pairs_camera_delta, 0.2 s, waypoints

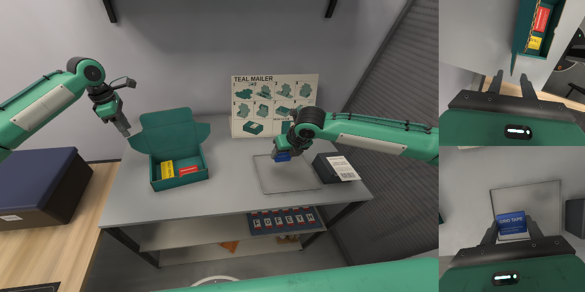R 239 33 668, -6 47 88, 99 -10 12, 59. L -333 -59 625, 15 70 70, 29 65 -70, 39. Base. Head -6 46. Camera 626, 0 -69 -72

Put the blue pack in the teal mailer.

R: position x=-51 y=-9 z=+8 rotation rx=+0.0 ry=-1.0 rz=-1.0 grip=-3 | L: position x=+0 y=+0 z=+0 | head pan=+0.1 tilt=+0.0
